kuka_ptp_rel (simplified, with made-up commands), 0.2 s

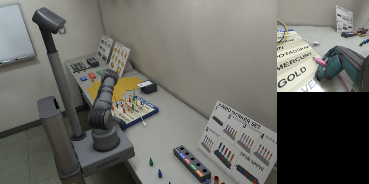R joints -48 57 37 117 -88 78 -145, 245 307 40, 44 31 -84, 57 -82 0, 13, tips 14 22 91, 14 57 92, 5 37 62. Torso joints 586. Base. Camera -123 -1073 981, 32 84 -45, 90 -42 -14

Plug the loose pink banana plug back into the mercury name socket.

GRIP(13.2)
